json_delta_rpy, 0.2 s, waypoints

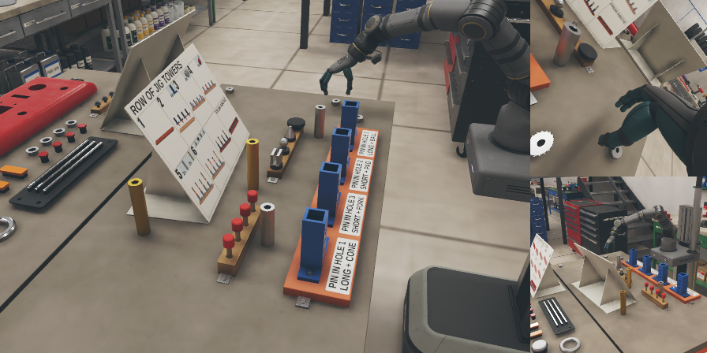R 579 -75 957, 0 0 -100, 97 23 0, 55, tips 12 5 105, 18 73 105, 4 73 105. Base. Camera 424 1296 1521, 23 -81 -54, -96 -27 0

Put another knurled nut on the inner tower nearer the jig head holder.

{"arm": {"position": {"x": 8.0, "y": -55.6, "z": -26.3}, "rotation": {"roll": -0.1, "pitch": -0.1, "yaw": -2.4}, "thumb": {"thumb_x": 0.1, "thumb_y": -0.2, "thumb_z": 0.0}, "index": {"index_x": 0.0, "index_y": 0.2, "index_z": 0.0}, "middle": {"middle_x": 0.0, "middle_y": -0.5, "middle_z": 0.0}}, "base": {"forward": 0.0, "left": 0.1, "turn_left": 0.0}}
